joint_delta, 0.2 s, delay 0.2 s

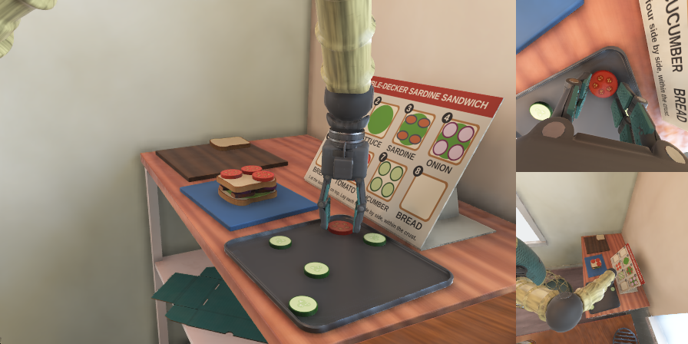R joints 134 42 15 106 -62 -46 -2, 699 -407 36, 0 0 -100, 54 -84 0, 47. Torso joints 672. Base. Camera 40 -897 394, 64 70 -32, 74 -67 0

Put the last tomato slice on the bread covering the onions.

R513500488509505505532510 B500500500
